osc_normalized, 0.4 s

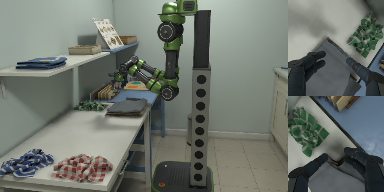R 531 -137 969, 32 0 -95, -59 -78 -20, 34, tips 0 -26 146, 12 26 146, -12 26 146. L 504 91 987, 38 0 -93, 57 -79 23, 46, tips 0 32 146, 12 -31 147, -12 -31 147. Base. Camera -92 1789 1451, 21 -94 -28, -98 -21 -3

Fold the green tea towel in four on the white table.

[0.338, 0.081, -0.230, 0.009, 0.150, -0.038, 0.48, 0.000, -0.012, -0.001, 0.000, -0.007, 0.000, 0.000, -0.007, 0.000, 0.000, 0.000, 0.000, 0.000, 0.000, 0.000, 0.28, 0.000, 0.000, 0.000, 0.000, 0.000, 0.000, 0.000, 0.000, 0.000, 0.000, 0.000, 0.000]
